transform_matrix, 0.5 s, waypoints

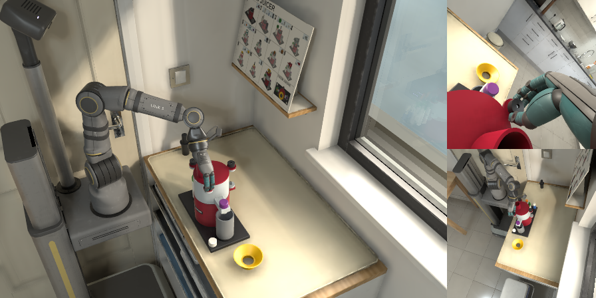R 334 -250 233, 0 0 -100, -19 -98 0, 17, tips 10 24 104, 20 54 106, 3 52 105. Base. Camera -64 -1180 1177, 34 70 -62, 90 -44 0
matrix: 0.982 -0.187 0.003 0.334 -0.187 -0.982 -0.001 -0.250 0.003 0.000 -1.000 0.233; gripper: 0.017; thumb: 0.010 0.024 0.104; index: 0.020 0.054 0.106; middle: 0.003 0.052 0.105
base: 0.000 0.000 0.000

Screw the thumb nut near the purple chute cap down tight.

matrix: 0.948 -0.319 -0.001 0.335 -0.319 -0.948 0.000 -0.250 -0.001 0.001 -1.000 0.234; gripper: 0.002; thumb: 0.024 0.053 0.091; index: 0.017 0.034 0.098; middle: 0.004 0.044 0.101
